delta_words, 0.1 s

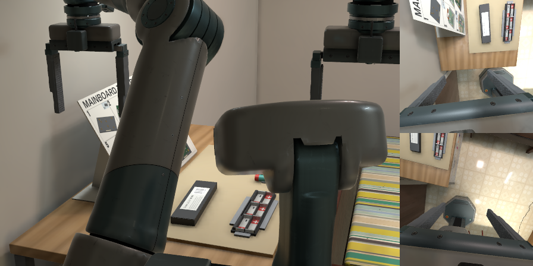R 246 273 798, 0 100 0, 97 0 -26, 128. L -221 292 1046, 0 100 0, 97 0 -26, 128. Base. Camera 599, 0 32 95, 100 1 0

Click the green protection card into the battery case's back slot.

R right 0 tipaway 0 L right 0 tipaway 0 B520459548
